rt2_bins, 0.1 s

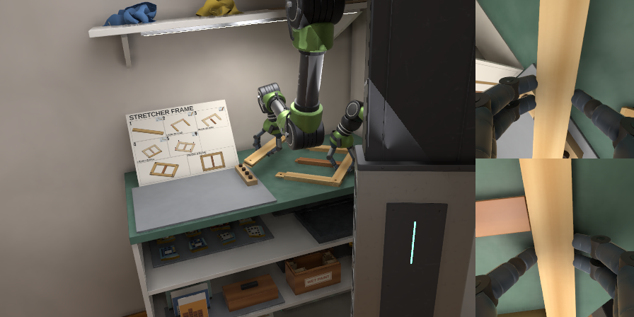R 464 130 20, -2 -7 -100, -27 -96 7, 32, tips 0 -25 145, 12 25 146, -12 25 146. L 481 440 87, 13 43 -89, -25 -85 -45, 32, tips 0 24 144, 12 -25 146, -12 -25 146. Base. Camera -980 188 662, 90 22 -38, 21 -97 -9

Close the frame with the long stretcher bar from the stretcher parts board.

0 128 128 128 128 128 128 220 128 128 128 128 128 128 128 128 128 137 119 120 110 134 129 220 128 128 128 128 128 128 128 128 128 128 128 128
